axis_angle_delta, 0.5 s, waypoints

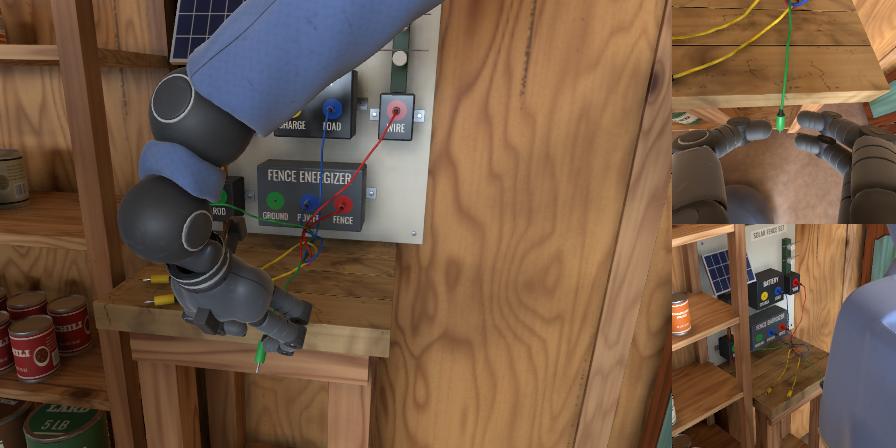R 579 -109 775, 62 15 -77, 26 -97 2, 28, tips 0 -26 159, 15 24 160, -15 24 160. Camera 159 -465 1093, 83 48 -29, 50 -86 2

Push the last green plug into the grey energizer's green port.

position: 0.0 0.3 -0.3; rotation: 0.33 -0.19 0.92 2.3; gripper: 2.8; thumb: 0.0 0.0 0.0; index: 0.0 0.0 0.0; middle: 0.0 0.0 0.0
